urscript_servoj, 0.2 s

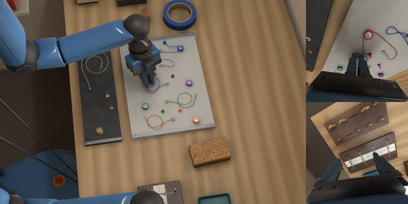R joints -4 8 100 0 -109 4, 481 -187 93, 0 0 -100, 0 100 0, 94. L joints 21 -1 96 12 -92 -74, 436 303 15, 13 -18 -98, 81 59 0, 10. Torso joints 727. Base. Camera 538 -501 1372, -5 47 -88, 100 7 -2
servoj([-0.0699, 0.1466, 1.7507, 0.0000, -1.8968, 0.0722]) # right
rq_move(0) # right
servoj([0.3691, -0.0160, 1.6813, 0.2135, -1.6065, -1.2978]) # left
rq_move(227) # left
set_torso([0.727])
set_base([0.000, 0.000, 0.0000])

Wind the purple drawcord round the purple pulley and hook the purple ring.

servoj([-0.0706, 0.1478, 1.7493, -0.0003, -1.8970, 0.0728]) # right
servoj([0.3700, -0.0154, 1.6766, 0.2158, -1.6003, -1.2985]) # left
rq_move(255) # left
set_base([0.000, 0.000, 0.0001])
